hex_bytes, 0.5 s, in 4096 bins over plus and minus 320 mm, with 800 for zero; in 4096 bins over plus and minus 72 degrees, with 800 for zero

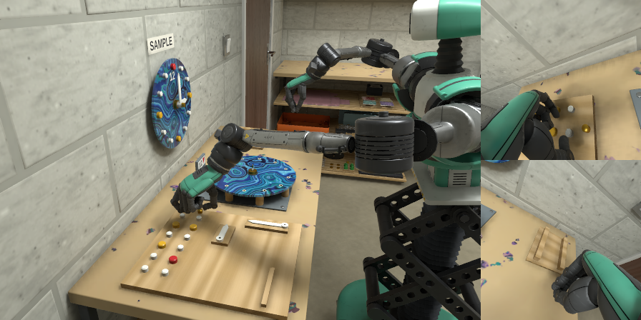R 198 373 1254, 1 100 0, -87 1 50, 0, tips 13 40 123, 21 48 125, 4 49 125, -12 51 122, -28 90 109. L -110 493 751, 0 100 -1, 96 0 29, 19, tips 17 -23 106, 17 -71 108, 6 -43 74, -10 -41 66, -21 -39 60. Base. Camera 528, 0 42 91, 100 0 0

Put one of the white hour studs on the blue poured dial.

8008008008008008005C37FD7238088028EF8087FF8E08047FA8BE8018047ED80280081586A800800800E668057DE800804827800800800800800800800800800800800800800
